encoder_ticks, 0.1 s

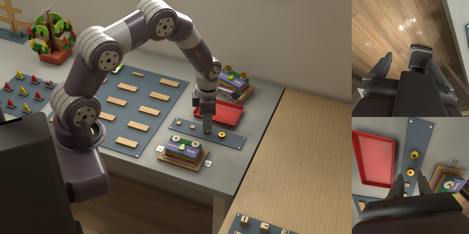R joints 78 33 34 84 0 28 -146, 145 -590 48, 0 -1 -100, -92 38 -1, 36. L joints 7 34 14 103 0 30 -7, 451 235 100, 0 0 -100, 0 -100 0, 94. Torso joints 731. Base. Camera -987 -96 1235, 69 -24 -69, -35 -94 -3
2937,2420,2437,3007,2052,2368,387,36,2127,2435,2203,3218,2047,2385,1970,94,731,0,0,2048

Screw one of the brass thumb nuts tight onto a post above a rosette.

2937,2427,2438,3003,2052,2364,387,36,2127,2434,2203,3218,2047,2385,1970,94,731,0,0,2048
